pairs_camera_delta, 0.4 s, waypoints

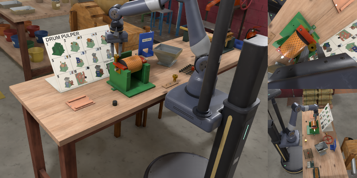R -95 -187 1447, -5 86 51, -95 12 -30, 29. Base. Camera 775, 6 -86 -51

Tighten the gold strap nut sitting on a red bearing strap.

position x=+0 y=+0 z=+0 rotation rx=-2.4 ry=+43.8 rz=+26.1 grip=-28 | base forward=+0 left=+0 turn_left=+0.0
